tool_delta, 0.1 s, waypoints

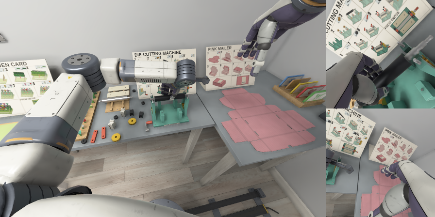R 232 135 307, 0 100 0, 23 0 97, 96, tips 15 -12 123, 21 106 124, 4 106 125, -13 107 122, -28 104 102. L 38 396 457, -21 98 -4, 13 -1 -99, 22, tips 15 -32 124, 20 -69 125, 3 -69 125, -13 -68 122, -28 -66 110. Base. Camera 540, 0 73 69, 100 0 0

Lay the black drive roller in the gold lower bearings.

R500499500500500500500 L509500550501499500485t501460478i500524491m501513495r501507498l500500500
